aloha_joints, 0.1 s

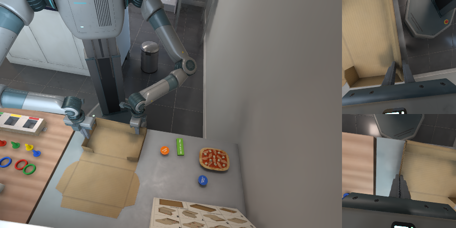R joints 61 38 -96 109 -121 76 -76, 489 -171 847, 0 1 -100, 47 88 1, 2. L joints 49 28 -79 100 52 -86 -50, 519 106 828, 2 -1 -100, -87 49 -2, 22. Torso joints 867. Base. Camera 1060 -5 1757, -52 29 -80, 34 93 12
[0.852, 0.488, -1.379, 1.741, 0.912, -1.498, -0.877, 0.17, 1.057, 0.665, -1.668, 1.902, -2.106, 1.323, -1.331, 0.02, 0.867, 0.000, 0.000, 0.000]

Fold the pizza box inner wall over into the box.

[0.849, 0.486, -1.384, 1.733, 0.919, -1.504, -0.881, 0.10, 1.051, 0.662, -1.674, 1.891, -2.111, 1.316, -1.346, 0.00, 0.866, 0.000, 0.000, 0.000]
